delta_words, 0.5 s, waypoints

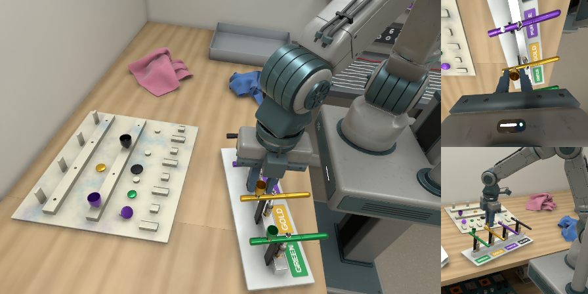R 112 404 320, 0 100 2, 100 0 -3, 21. Base. Camera 1341, 7 70 71, 100 -9 0

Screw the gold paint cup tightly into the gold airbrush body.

R up 1 near 1 cw 51 tipleft 1 open 15 B500500500
